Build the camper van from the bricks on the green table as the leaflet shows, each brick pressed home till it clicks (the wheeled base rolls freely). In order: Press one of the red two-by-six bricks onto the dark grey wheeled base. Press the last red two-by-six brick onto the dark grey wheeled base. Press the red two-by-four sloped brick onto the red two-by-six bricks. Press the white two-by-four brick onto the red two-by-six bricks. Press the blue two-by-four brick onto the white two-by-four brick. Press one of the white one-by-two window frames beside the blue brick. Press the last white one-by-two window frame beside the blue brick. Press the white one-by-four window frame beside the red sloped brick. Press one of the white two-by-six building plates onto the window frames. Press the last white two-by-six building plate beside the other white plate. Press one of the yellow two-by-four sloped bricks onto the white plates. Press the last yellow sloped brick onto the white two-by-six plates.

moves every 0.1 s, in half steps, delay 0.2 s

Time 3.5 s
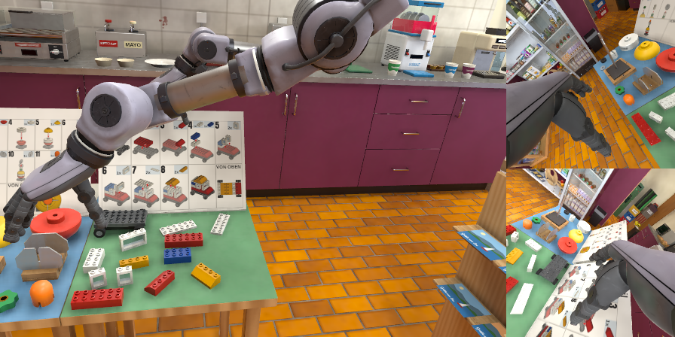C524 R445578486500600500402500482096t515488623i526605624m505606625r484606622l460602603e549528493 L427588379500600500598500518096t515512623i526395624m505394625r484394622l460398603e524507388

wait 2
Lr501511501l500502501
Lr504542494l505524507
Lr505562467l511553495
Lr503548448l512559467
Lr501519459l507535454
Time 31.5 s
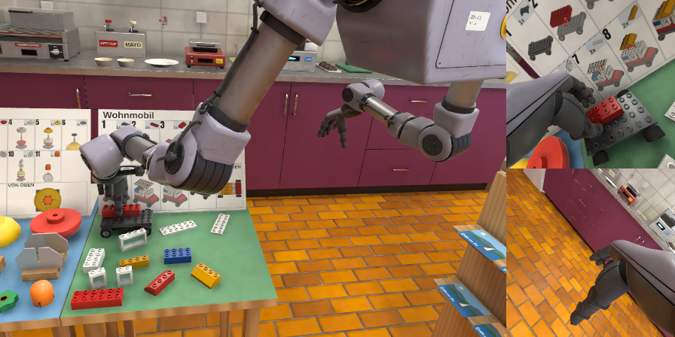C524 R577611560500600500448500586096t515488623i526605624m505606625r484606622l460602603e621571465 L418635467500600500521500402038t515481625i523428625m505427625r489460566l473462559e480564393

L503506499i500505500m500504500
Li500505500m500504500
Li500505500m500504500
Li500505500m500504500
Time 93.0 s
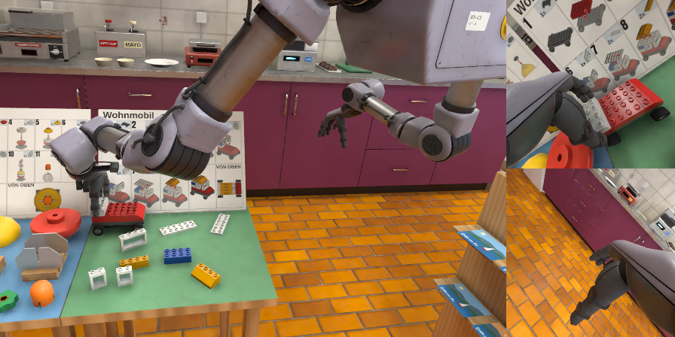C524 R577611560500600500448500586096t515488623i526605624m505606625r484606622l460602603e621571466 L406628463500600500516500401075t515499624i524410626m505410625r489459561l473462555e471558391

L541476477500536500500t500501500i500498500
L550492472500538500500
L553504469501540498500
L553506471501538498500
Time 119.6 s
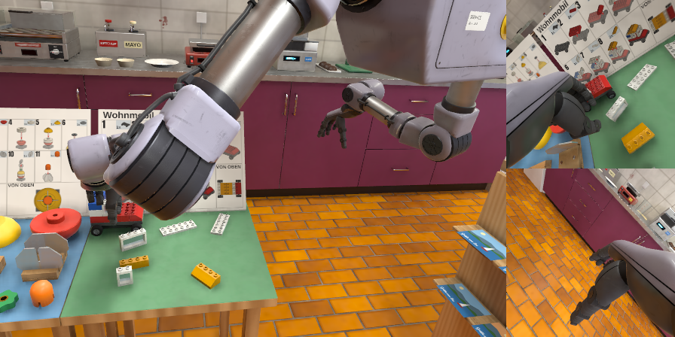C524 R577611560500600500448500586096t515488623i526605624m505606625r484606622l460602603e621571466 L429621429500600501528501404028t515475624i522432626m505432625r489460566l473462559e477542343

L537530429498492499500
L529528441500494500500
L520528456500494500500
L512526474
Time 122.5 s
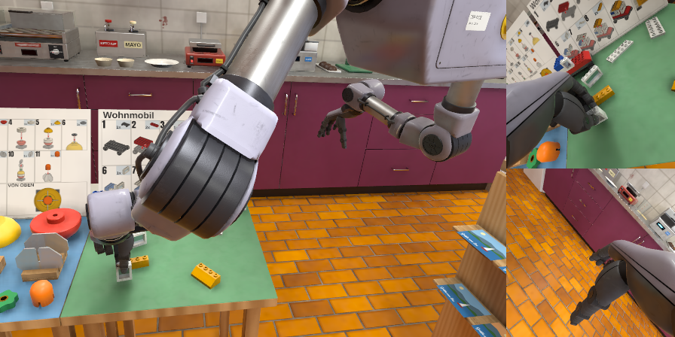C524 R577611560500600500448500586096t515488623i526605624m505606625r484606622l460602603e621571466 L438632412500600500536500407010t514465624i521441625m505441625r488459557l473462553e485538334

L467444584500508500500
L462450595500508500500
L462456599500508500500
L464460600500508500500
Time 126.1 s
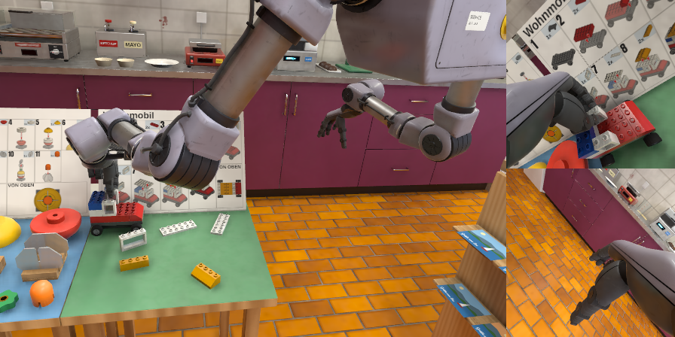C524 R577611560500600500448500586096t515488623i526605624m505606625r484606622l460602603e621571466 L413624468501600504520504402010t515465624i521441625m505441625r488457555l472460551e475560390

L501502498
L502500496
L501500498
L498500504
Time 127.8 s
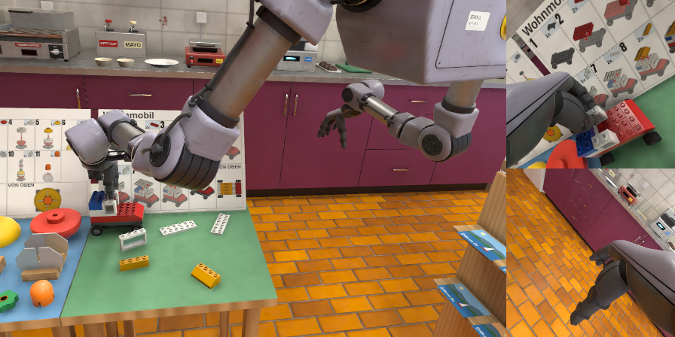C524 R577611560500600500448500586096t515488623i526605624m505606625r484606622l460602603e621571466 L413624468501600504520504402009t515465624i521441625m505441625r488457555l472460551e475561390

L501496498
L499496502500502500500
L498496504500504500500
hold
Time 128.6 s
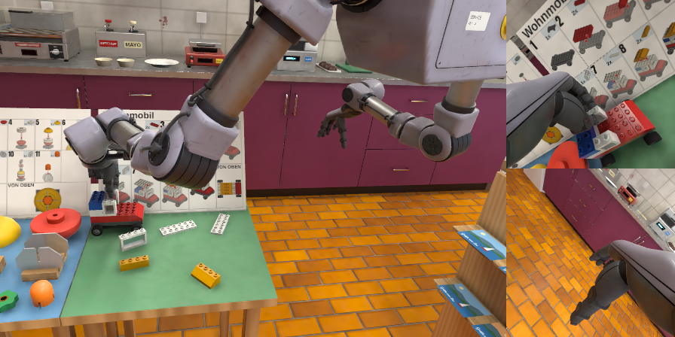C524 R577611560500600500448500586096t515488623i526605624m505606625r484606622l460602603e621571466 L413624468501600504518504402010t515465624i521441625m505441625r488457555l472460551e474560390

hold
L500500496
L501500498
L498500504
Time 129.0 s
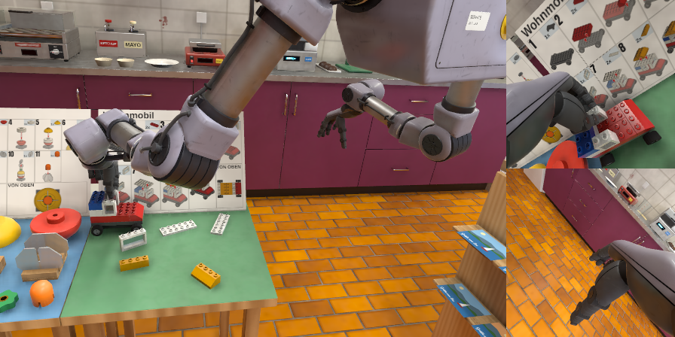C524 R577611560500600500448500586096t515488623i526605624m505606625r484606622l460602603e621571466 L413624468501600504518504402010t515465624i521441625m505441625r488457555l472460551e474560390

L499500508
L499500506
hold
L502500496
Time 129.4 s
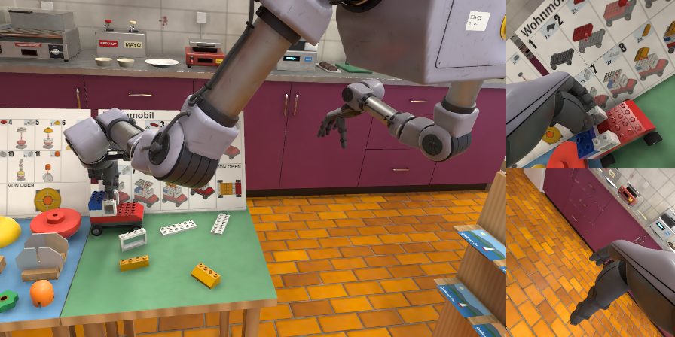C524 R577611560500600500448500586096t515488623i526605624m505606625r484606622l460602603e621571466 L413624469501600504518504402010t515465624i521441625m505441625r488457555l472460551e474560391

L501500494
L500504496
L501506498
hold
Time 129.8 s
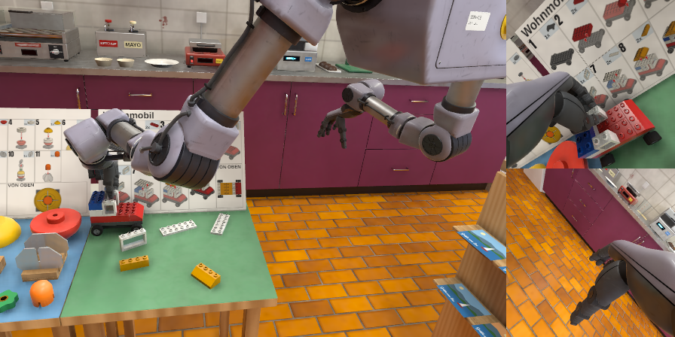C524 R577611560500600500448500586096t515488623i526605624m505606625r484606622l460602603e621571466 L413624468501600504518504402009t515465624i521441625m505441625r488457555l472460551e474560390

hold
hold
L503506499
hold
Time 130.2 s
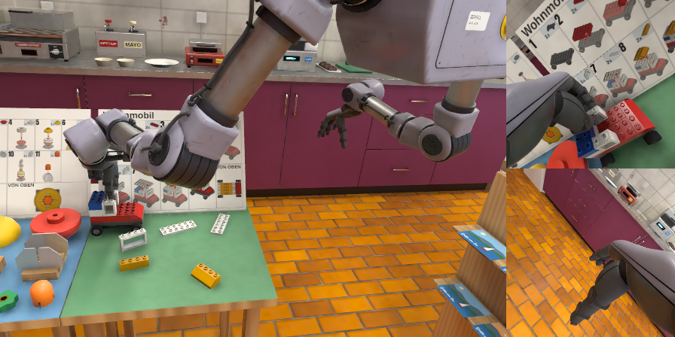C524 R577611560500600500448500586096t515488623i526605624m505606625r484606622l460602603e621571466 L413624468501600504518504402009t515465624i521441625m505441625r488457555l472460551e474560390

hold
L501500498
L501496498
L500496500
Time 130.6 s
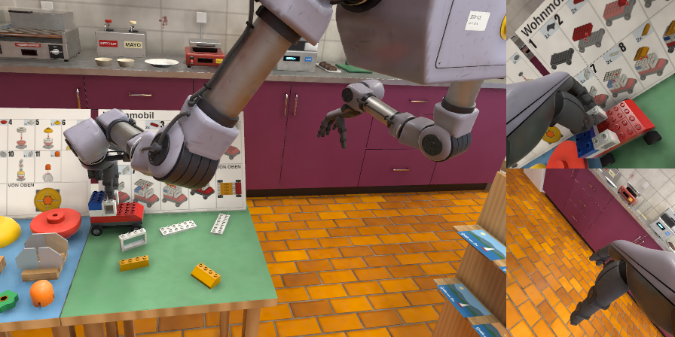C524 R577611560500600500448500586096t515488623i526605624m505606625r484606622l460602603e621571466 L413624468501600504518504402010t515465624i521441625m505441625r488457555l472460551e474560390

L498496504
L498498504499502502500
hold
L500504500t505465482i498523489m500517492
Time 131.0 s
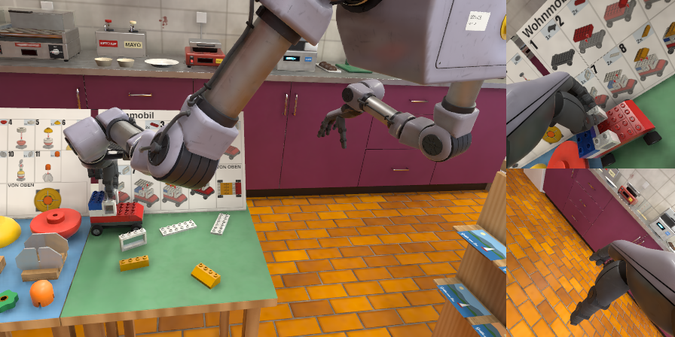C524 R577611560500600500448500586096t515488623i526605624m505606625r484606622l460602603e621571466 L413623468501600504518504402010t515465624i521441625m505441625r488457555l472460551e474560390

L500506500
L501502498
L502500496
hold
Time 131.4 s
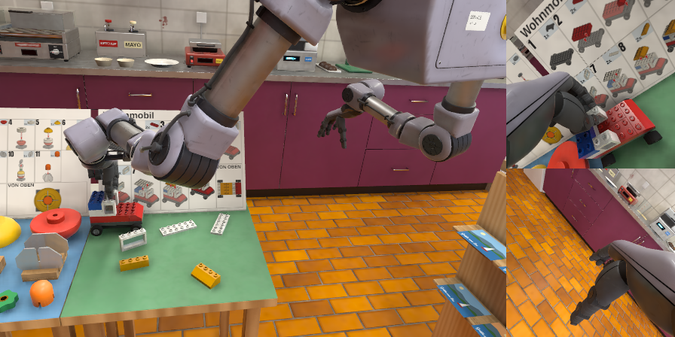C524 R577611560500600500448500586096t515488623i526605624m505606625r484606622l460602603e621571466 L413624468501600504517504402009t514465624i521442625m505441625r488457555l472460551e474560390

hold
L498502504
L498502505
L499500506
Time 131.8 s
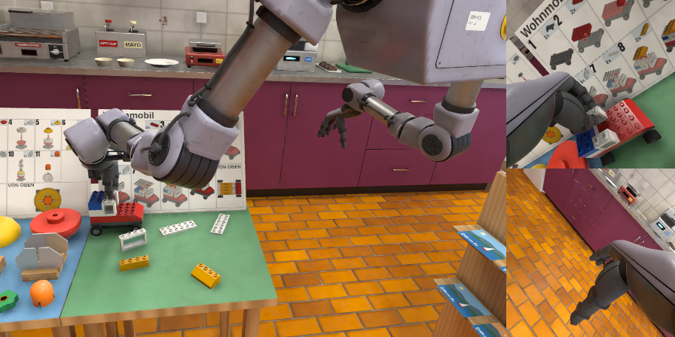C524 R577611560500600500448500586096t515488623i526605624m505606625r484606622l460602603e621571466 L413624468501600504517504402009t514465624i521442625m505441625r488457555l472460551e474560390

L501500503
L502500496
L501502494
L501504494
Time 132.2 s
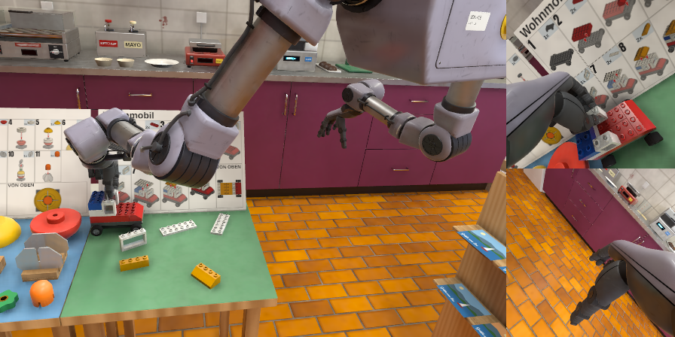C524 R577611560500600500448500586096t515488623i526605624m505606625r484606622l460602603e621571466 L413624469501600504517504402009t514465624i521441625m505441625r488457555l472460551e474560391

L502506496
L503506499
hold
hold
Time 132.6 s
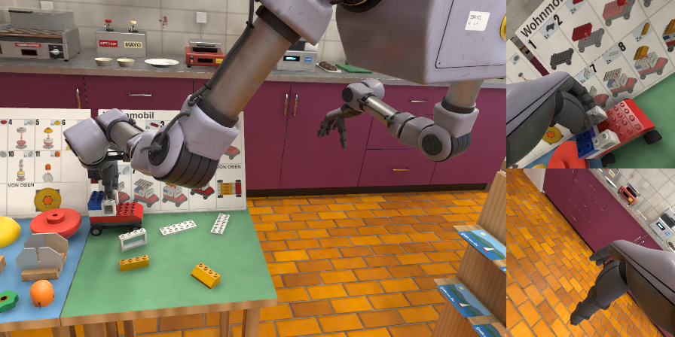C524 R577611560500600500448500586096t515488623i526605624m505606625r484606622l460602603e621571466 L413624468500600504517504402009t514465624i521442625m505441625r488457555l472460551e474560390

hold
hold
L501500498t507465482
L499496497
L498496499501498498500
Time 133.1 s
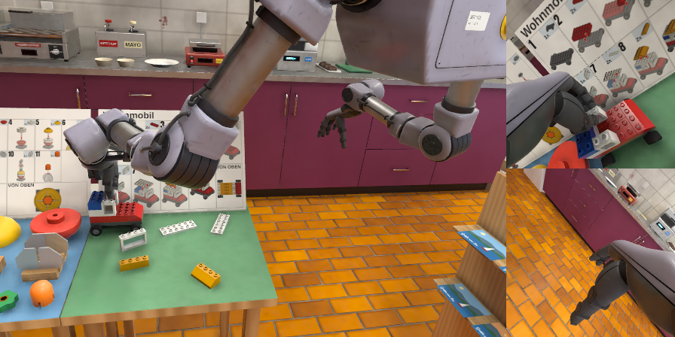C524 R577611560500600500448500586096t515488623i526605624m505606625r484606622l460602603e621571466 L413624468501600504517504402009t514465624i521442625m505441625r488457555l472460551e474560390

L499496502501496498500
hold
hold
L500504500
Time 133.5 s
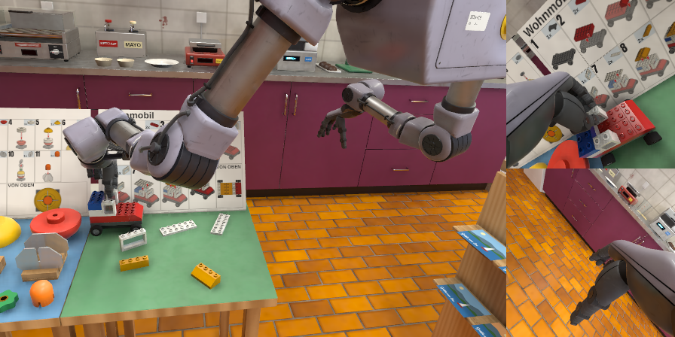C524 R577611560500600500448500586096t515488623i526605624m505606625r484606622l460602603e621571466 L413623468501600504519504402009t515466624i521442625m505441625r488457555l472460551e474560390

L500506500
L501504498
hold
hold
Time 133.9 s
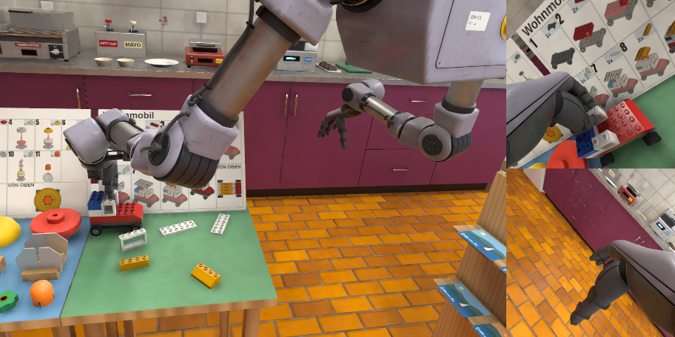C524 R577611560500600500448500586096t515488623i526605624m505606625r484606622l460602603e621571466 L413624468501600504519504402009t515466624i521442625m505441625r488457555l472460551e474560390

hold
L499500502
L499500506
hold
hold
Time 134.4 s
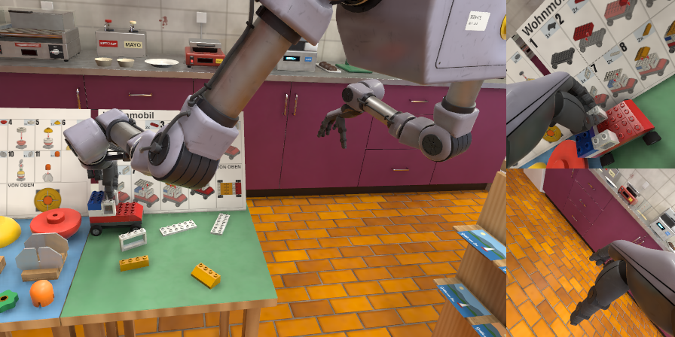C524 R577611560500600500448500586096t515488623i526605624m505606625r484606622l460602603e621571466 L413624468501600504519504402009t515466624i521442625m505441625r488457555l472460551e474560391

L500500496
L501502494
L502504495
L503506499
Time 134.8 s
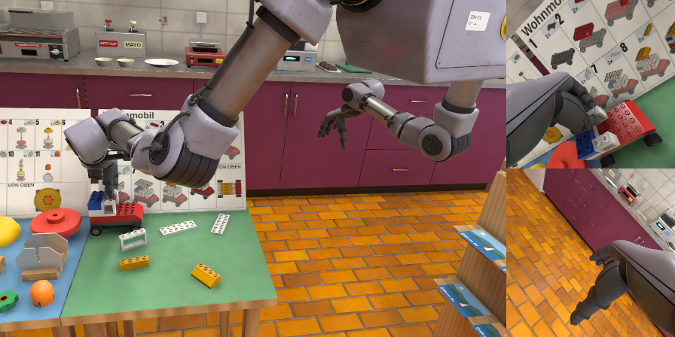C524 R577611560500600500448500586096t515488623i526605624m505606625r484606622l460602603e621571466 L413624468501600504519504402009t515466624i521442625m505441625r488457555l472460551e474560390

hold
hold
hold
hold
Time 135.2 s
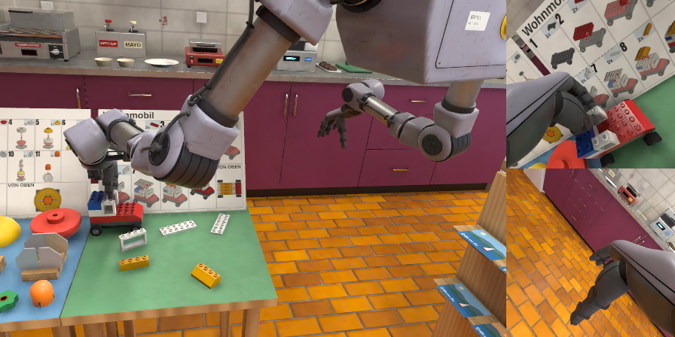C524 R577611560500600500448500586096t515488623i526605624m505606625r484606622l460602603e621571466 L413624468501600504519504402009t515466624i521442625m505442625r488457555l472460551e474560390

hold
L501500498
L499494497
Lt505465483m500517491
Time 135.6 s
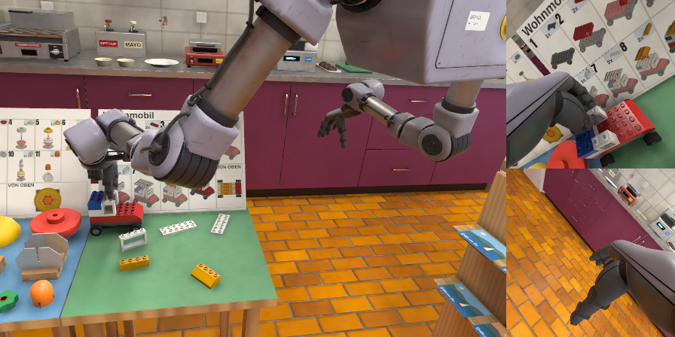C524 R577611560500600500448500586096t515488623i526605624m505606625r484606622l460602603e621571466 L413624468501600504519504402009t515466624i521442625m505441625r488457555l472460551e474560390

hold
hold
hold
hold
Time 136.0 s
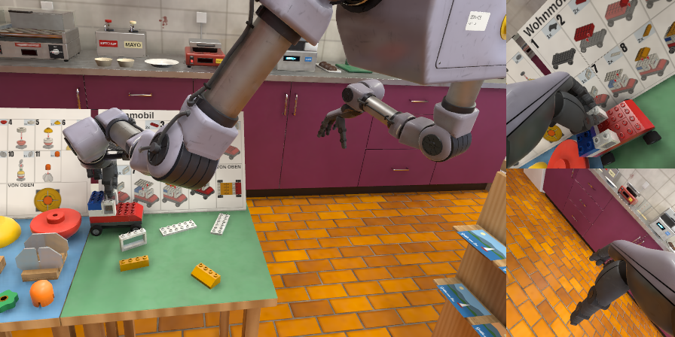C524 R577611560500600500448500586096t515488623i526605624m505606625r484606622l460602603e621571466 L413623468501600504519504402009t514466624i521442625m505441625r488457555l472460551e474560390

L500500504497502503500
L502500510495504502500
L502500510497504501500
hold
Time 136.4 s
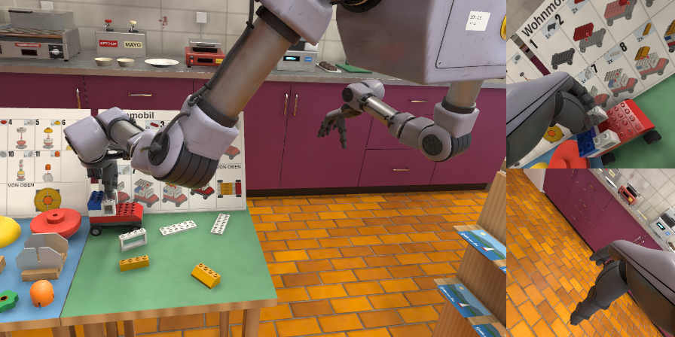C524 R577611560500600500448500586096t515488623i526605624m505606625r484606622l460602603e621571466 L413623469501600502518502402009t514466624i521442625m505441625r488457555l472460551e474560391

hold
L501504498
L500506500
hold
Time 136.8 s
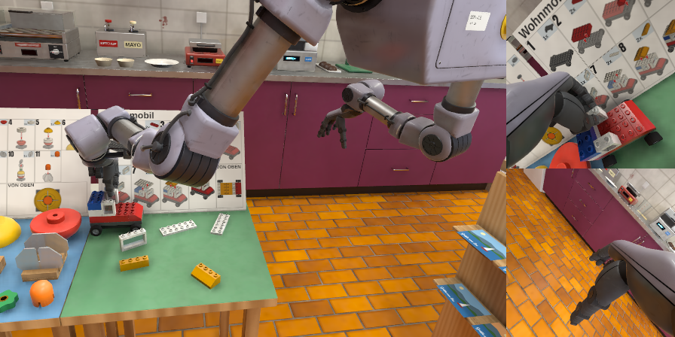C524 R577611560500600500448500586096t515488623i526605624m505606625r484606622l460602603e621571466 L413624469500600502517502401009t514466624i521442625m505441625r488457555l472460551e474560392

L499502497
L500502496
hold
hold
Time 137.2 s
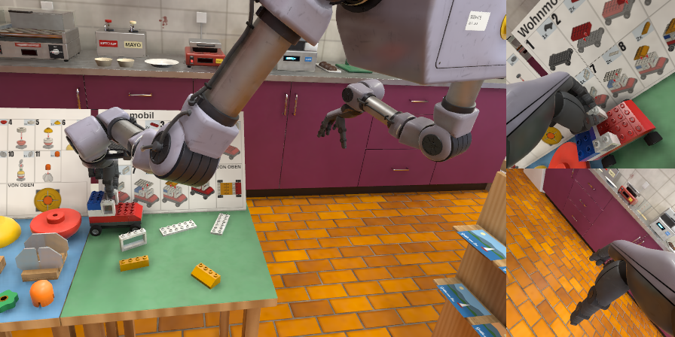C524 R577611560500600500448500586096t515488623i526605624m505606625r484606622l460602603e621571466 L412624469500600502517502401009t514466624i521442625m505441625r488457555l472460551e474560392

L501502503
L499502506
hold
hold
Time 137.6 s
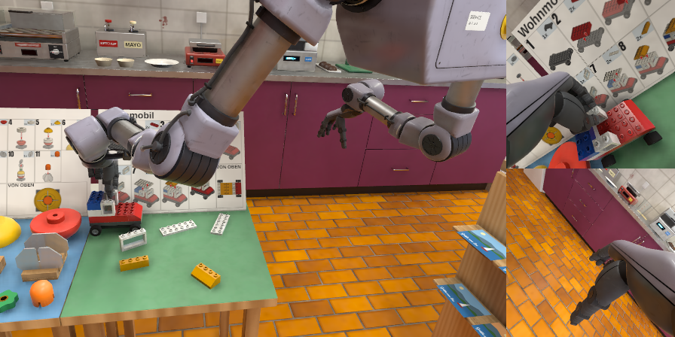C524 R577611560500600500448500586096t515488623i526605624m505606625r484606622l460602603e621571466 L412624469500600502517502401009t514466624i521442625m505441625r488457555l472460551e474560393

L502502496
L502502495
L502506495
L503508497
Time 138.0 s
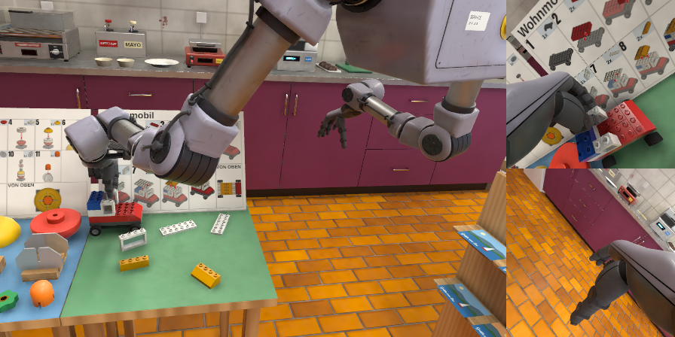C524 R577611560500600500448500586096t515488623i526605624m505606625r484606622l460602603e621571466 L412624469500600502517502401009t514466624i521442625m505441625r488457555l472460551e474560392

L503508499498500499500
hold
hold
hold
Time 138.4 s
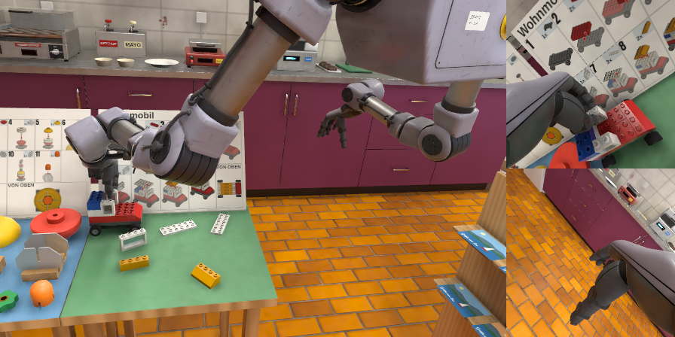C524 R577611560500600500448500586096t515488623i526605624m505606625r484606622l460602603e621571466 L412624469500600502517502401009t514466624i521442625m505442625r488457555l472460551e474560393

hold
L503502499500500500500
L500496500
L498496499
L496496498
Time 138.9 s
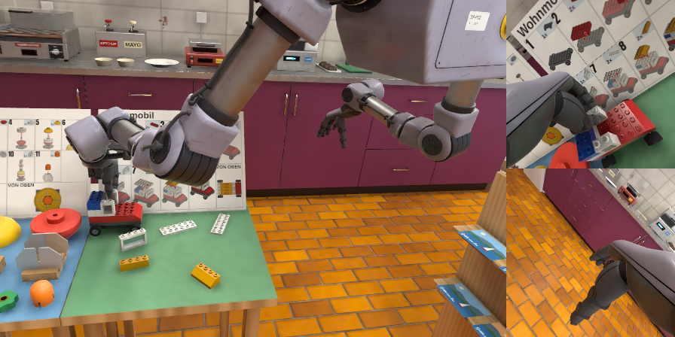C524 R577611560500600500448500586096t515488623i526605624m505606625r484606622l460602603e621572466 L413624469500600502517502401009t514466624i521442625m505442625r488457555l472460551e474560392

hold
L500502500
L500504500
L500504500
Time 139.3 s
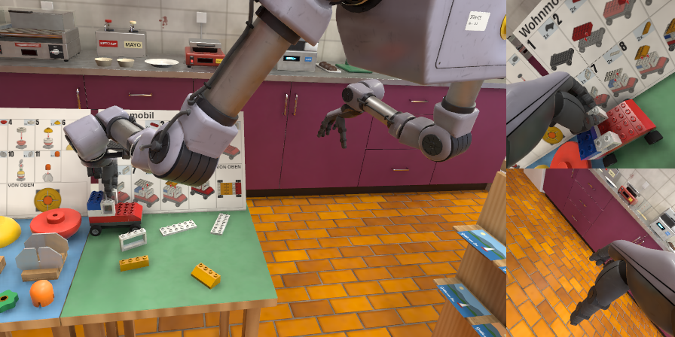C524 R577611560500600500448500586096t515488623i526605624m505606625r484606622l460602603e621571466 L412624469500600502517501401009t514466624i521442625m505442625r488457555l472460551e474560392

L501504498
L502502496
hold
hold
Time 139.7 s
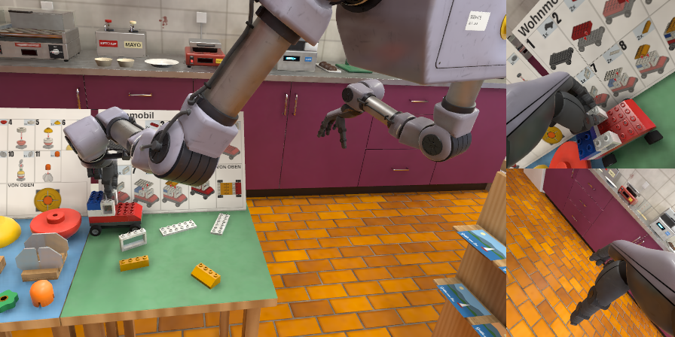C524 R577611560500600500448500586096t515488623i526605624m505606625r484606622l460602603e621571466 L412624469500600502517502401009t514466624i521442625m505442625r488457555l472460551e474560392

L499502502
L499502506
hold
L501502503
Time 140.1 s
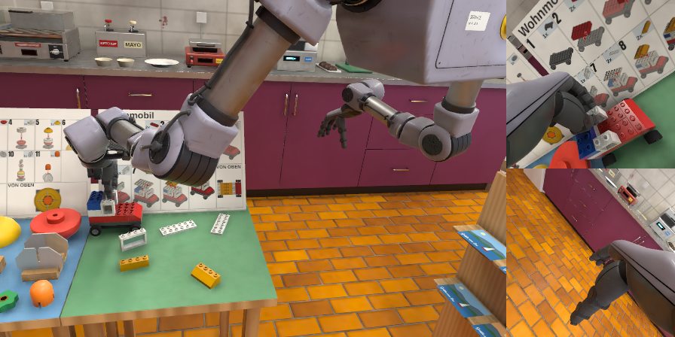C524 R577611560500600500448500586096t515488623i526605624m505606625r484606622l460602603e621571466 L412624469500600502517502401009t514466624i521442625m505442625r488457555l472460551e474560393

L501500498
L500502496
L502504496
L503506497
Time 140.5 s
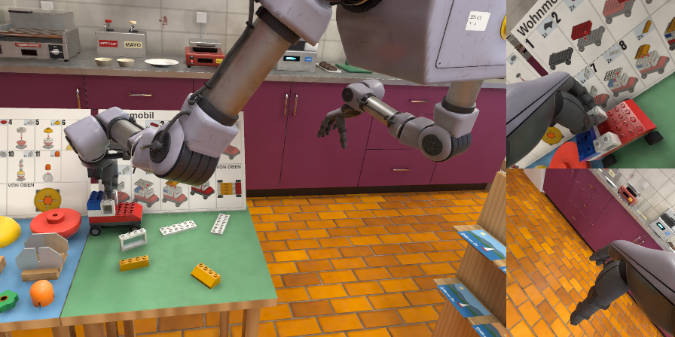C524 R577611560500600500448500586096t515488623i526605624m505606625r484606622l460602603e621571466 L412624469500600501517501401009t514466624i521442625m505442625r488457555l472460551e474560393

hold
hold
hold
hold
